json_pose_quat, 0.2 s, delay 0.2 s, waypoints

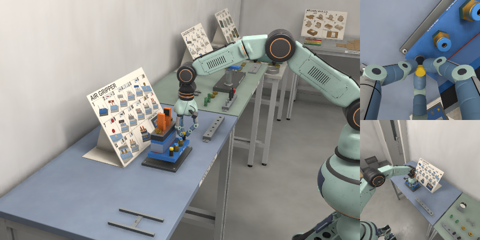R 606 89 85, 1 1 -100, 98 20 2, 9, tips 0 -12 146, 11 6 146, -11 6 146. Base. Camera 164 1418 768, 30 -86 -41, -94 -34 3
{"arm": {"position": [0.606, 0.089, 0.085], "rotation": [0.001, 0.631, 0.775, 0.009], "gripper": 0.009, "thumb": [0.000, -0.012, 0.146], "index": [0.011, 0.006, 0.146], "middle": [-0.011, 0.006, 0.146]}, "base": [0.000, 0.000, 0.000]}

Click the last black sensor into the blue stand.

{"arm": {"position": [0.606, 0.089, 0.077], "gripper": 0.000, "thumb": [0.000, 0.001, 0.139], "index": [-0.009, -0.005, 0.133], "middle": [0.009, -0.005, 0.133]}}
